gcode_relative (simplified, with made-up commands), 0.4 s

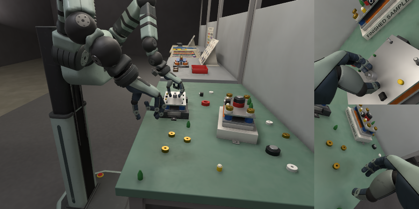R 373 -389 1017, 0 0 -100, 94 34 0, 38, tips 12 14 104, 20 64 105, 5 65 105, -8 34 55. L 437 51 931, 2 -4 -100, -100 -5 -2, 30, tips 12 -18 104, 20 -61 105, 5 -60 105, -8 -35 50. Base. Camera 459 -885 1248, -11 92 -37, 99 12 1

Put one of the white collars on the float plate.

T2 G91 G1 X6.0 Y4.2 Z27.3 A0.1 B0.1 C-0.5 S38.5
T2 M100 (thumb) -0.1 3.0 0.0
T2 M100 (index) 0.0 -3.9 0.0
T2 M100 (middle) 0.0 -3.7 0.2
T2 M100 (ring) 0.0 0.2 2.2
